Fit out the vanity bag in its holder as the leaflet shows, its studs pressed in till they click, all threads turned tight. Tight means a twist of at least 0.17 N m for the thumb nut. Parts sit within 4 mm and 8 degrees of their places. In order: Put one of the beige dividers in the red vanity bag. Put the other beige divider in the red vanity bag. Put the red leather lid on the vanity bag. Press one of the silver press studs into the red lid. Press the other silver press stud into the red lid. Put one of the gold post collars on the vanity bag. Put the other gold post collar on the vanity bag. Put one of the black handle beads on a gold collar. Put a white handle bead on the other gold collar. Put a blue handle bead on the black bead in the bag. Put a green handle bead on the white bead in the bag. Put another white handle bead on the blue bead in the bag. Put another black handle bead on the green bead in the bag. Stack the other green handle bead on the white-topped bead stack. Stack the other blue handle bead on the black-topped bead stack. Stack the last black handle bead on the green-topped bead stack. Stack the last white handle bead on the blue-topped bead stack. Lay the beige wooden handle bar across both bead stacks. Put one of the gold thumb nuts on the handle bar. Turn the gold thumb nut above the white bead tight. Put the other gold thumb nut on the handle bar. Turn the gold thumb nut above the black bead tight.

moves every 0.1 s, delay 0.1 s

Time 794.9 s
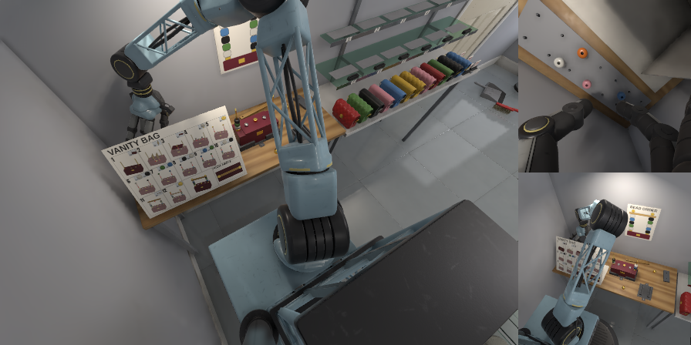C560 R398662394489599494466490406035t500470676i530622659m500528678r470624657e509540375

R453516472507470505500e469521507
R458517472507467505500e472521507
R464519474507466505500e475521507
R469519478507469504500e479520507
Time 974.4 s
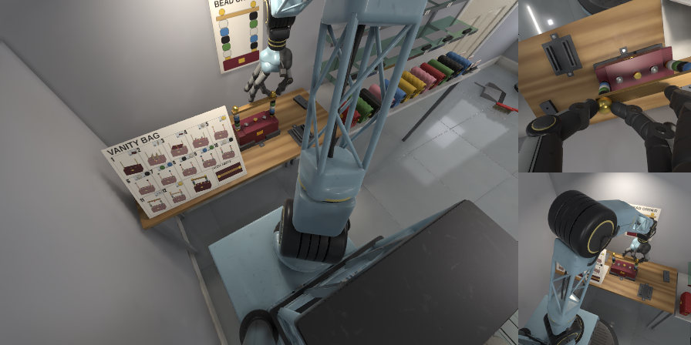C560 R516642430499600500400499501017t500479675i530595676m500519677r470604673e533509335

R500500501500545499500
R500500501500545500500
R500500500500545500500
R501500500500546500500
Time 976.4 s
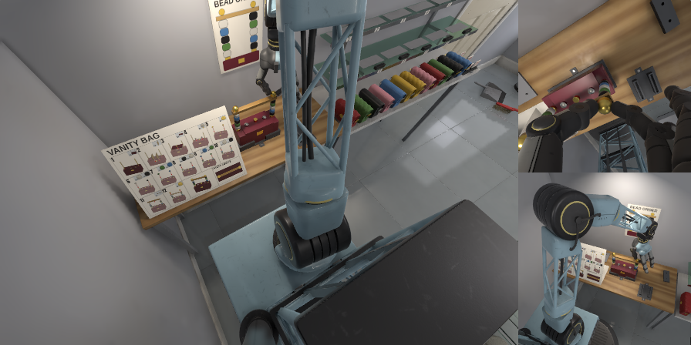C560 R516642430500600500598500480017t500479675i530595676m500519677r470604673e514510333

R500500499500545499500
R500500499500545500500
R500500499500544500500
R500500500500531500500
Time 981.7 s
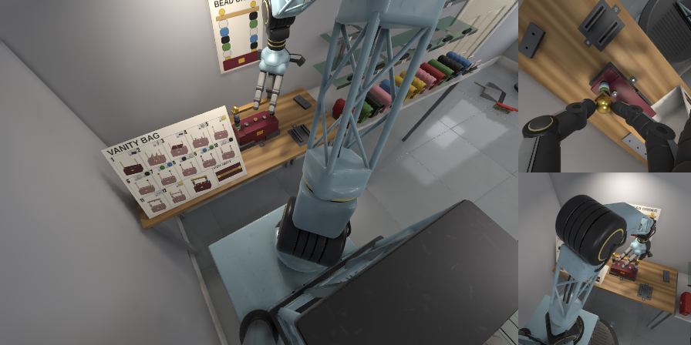C560 R516642430500600500465500406022t500475676i530625657m500520679r470624657e541510336

R500500500500511500500t500504499i500499501m500493497
R500500500500520500500t500512496i500496503m500481492r500496503
R500500501500530500500t500520492i500492507m500471485r500493506
R500500501500538500500t500521491i500492506m500470484r500492507
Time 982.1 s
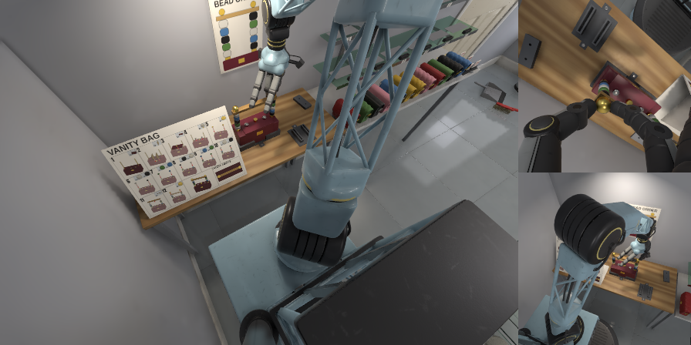C560 R516642430500600500449500414019t500476676i530624658m500518678r470624658e540510336

R500500501500543500500t500521491i500492506m500469484r500492506
R500500500500545500500i500492506m500469485r500492506
R500500500500545500500t500520492i500492505r500492506
R500500500500545500500i500492505r500492505
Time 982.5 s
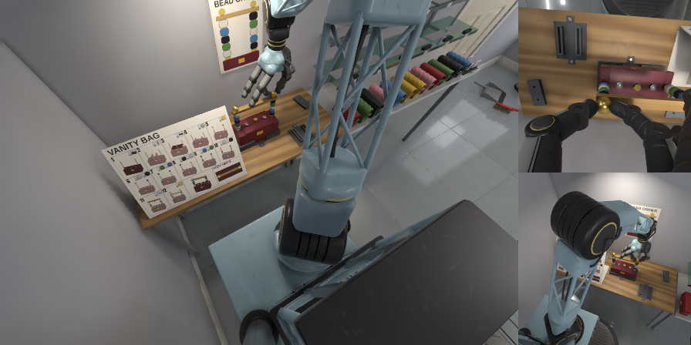C560 R516642430500600500409500457017t500478675i530614666m500518678r470613666e536510336

R500500500500545499500i500492505r500493504
R500500500500544499500i500492505r500497502
R500500500500544500500i500492505r500495503
R500500500501544500500
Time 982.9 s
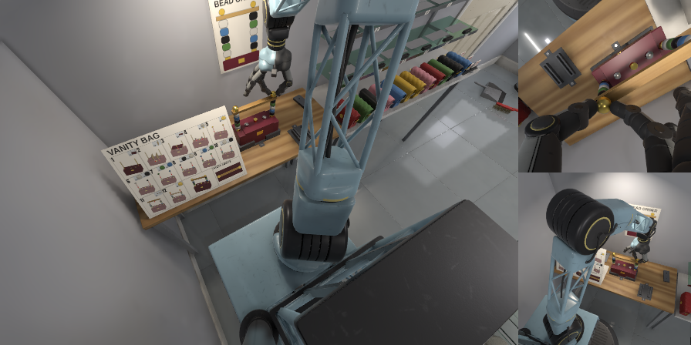C560 R516642430500600500404500529017t500478675i530603673m500518678r470606671e531509335

R500500500500544500500r500497501
R500500500500545500500r500498501
R500500500500545500500r500498501
R500500500500544499500r500496502
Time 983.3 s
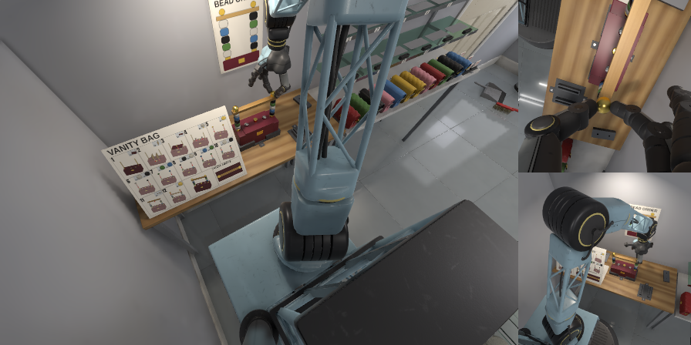C560 R516642430500600500442500581017t500478675i530599675m500518678r470602673e527509334

R500500500500544499500
R500500499500544500500
R500500499500544500500
R500500500500544500500r500498501e495500499
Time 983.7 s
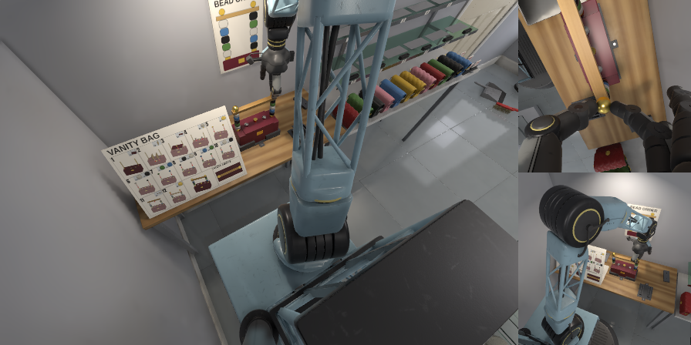C560 R516642430500600500495500600017t500478675i530599675m500518678r470598675e524509334

R500500500500545500500
R501500499500545500500
R500500499500544500500
R500500499500544500500
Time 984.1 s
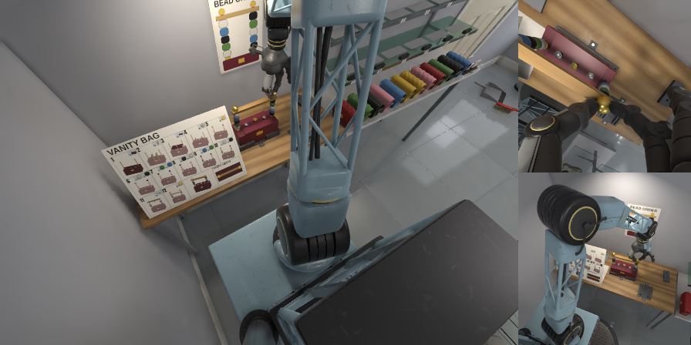C560 R516642430500600500557500582017t500478675i530599675m500518678r470597676e521509334

R500500500500545500500
R500500500500545500500
R500500500500544500500
R500500500500544500500
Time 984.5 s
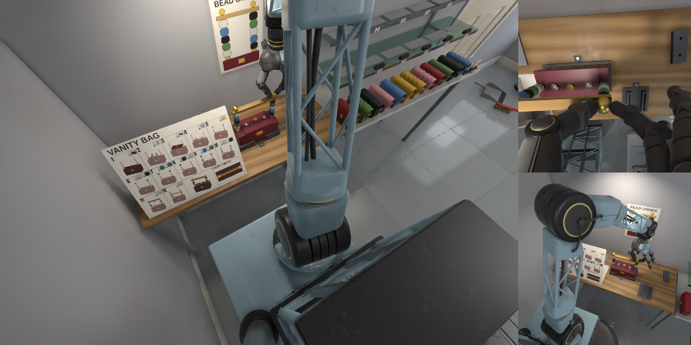C560 R516642430500600500597500523017t500478675i530599675m500518678r470597676e516509333

R500499500500544500500
R500499499500545500500
R500500499500546500500
R500500500500546500500
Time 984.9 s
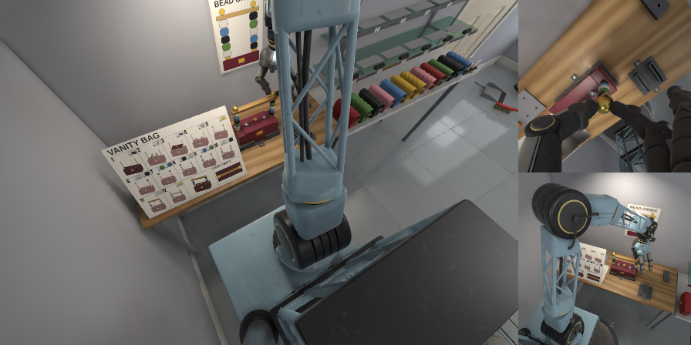C560 R516642430500600500591500459017t500478675i530599675m500518678r470597676e512510333

R500500500500546499500
R500500500500542499500
R500500500500526500500
R500499500
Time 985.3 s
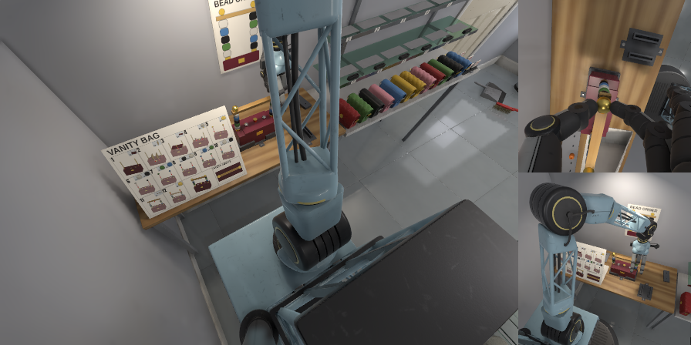C560 R516642430500600500555500416017t500478675i530599675m500518678r470597676e508511333

hold
hold
hold
hold
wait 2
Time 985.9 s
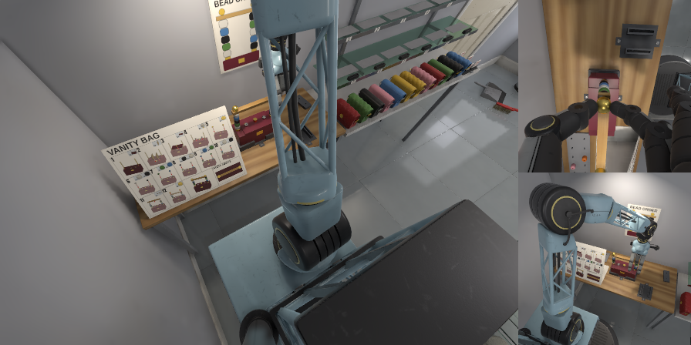C560 R516642430500600500548500412017t500478675i530599675m500518678r470597676e507511333

R500498500500497500500t500514495m500478491
R500498500500493500500t500504499m500493498
R500498500500486500500t500499500m500501500
R500498500500479500500
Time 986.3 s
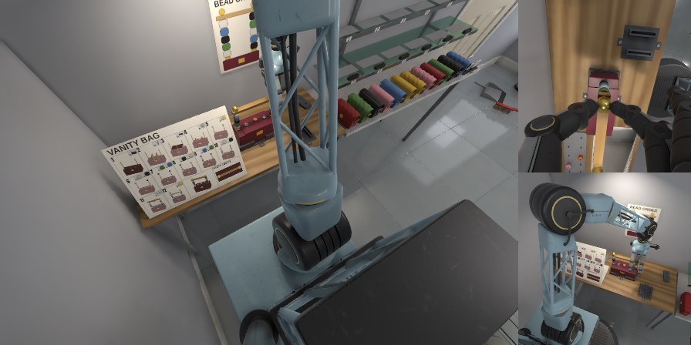C560 R516642430500600500554500416018t500477676i530599675m500519678r470597676e508511333

R501498500500468500500t500499499m500500499
R500499500500459500500m500500499
R501500500500455500500t500497500m500503500
R500500500500454501500t500495500i500510494m500507500r500510494
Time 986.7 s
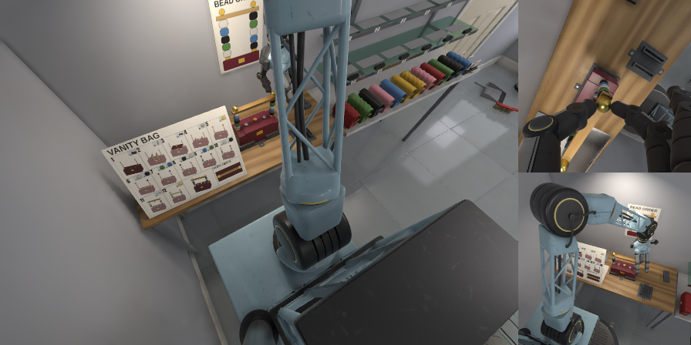C560 R516641430500600500591500459022t500475675i530599675m500520678r470597676e512510333

R500500500500454501500i500515491r500517490
R500500500500455500500i500515490m500504500r500520487
R500500500500455500500t500500501i500514490r500516489
R500500500500454500500i500511491r500512491
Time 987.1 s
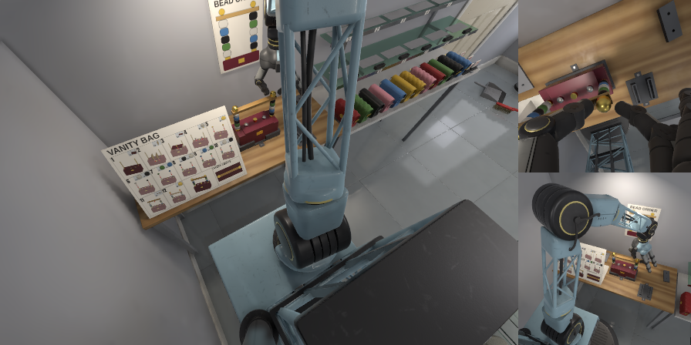C560 R516641430500600500597500525031t500471675i530614665m500526678r470616664e517509333

R500500500500454500500i500510492r500508493
R500500500500454500500
R500500500499455500500
R500500500499455500500r500505496
